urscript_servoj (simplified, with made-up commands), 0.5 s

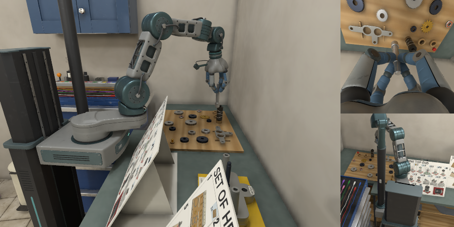R joints -22 -15 19 84 -1 65 -19, 579 339 1035, 15 13 -98, 54 82 19, 11, tips 0 -16 157, 15 0 157, 0 14 158, -15 0 157. Torso joints 573. Base. Camera 447 -700 1292, -10 93 -36, 99 11 0
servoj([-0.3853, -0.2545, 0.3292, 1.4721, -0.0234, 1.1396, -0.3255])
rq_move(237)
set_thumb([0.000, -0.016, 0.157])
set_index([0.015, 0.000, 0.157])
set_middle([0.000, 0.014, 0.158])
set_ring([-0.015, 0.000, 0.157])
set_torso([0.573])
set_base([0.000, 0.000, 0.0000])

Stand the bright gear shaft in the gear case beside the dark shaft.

servoj([-0.2049, -0.2340, 0.0909, 1.7673, -0.0797, 1.1016, -0.4219])
rq_move(255)
set_thumb([0.000, -0.001, 0.149])
set_index([-0.009, 0.000, 0.143])
set_middle([0.000, -0.011, 0.143])
set_ring([0.006, 0.000, 0.144])
set_base([0.000, 0.000, 0.0001])
